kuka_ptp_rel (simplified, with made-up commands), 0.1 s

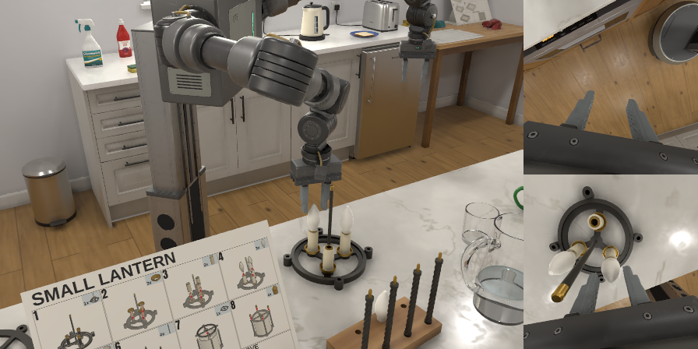R joints 95 41 -120 127 -66 -12 51, 395 -280 143, -1 -1 -100, -86 -52 1, 38. L joints 109 40 -120 78 -76 18 -136, 589 402 271, 0 0 -100, -99 -13 0, 50. Torso joints 929. Base. Camera 582 -1282 759, -27 84 -46, 96 29 -2

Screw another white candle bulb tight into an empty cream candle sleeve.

R: PTP_REL {A1 0.63, A2 -0.24, A3 -1.06, A4 -0.05, A5 1.01, A6 0.07, A7 -10.57}
L: PTP_REL {A1 -0.06, A2 0.05, A3 -0.02, A4 -0.03, A5 0.07, A6 -0.02, A7 -0.06}
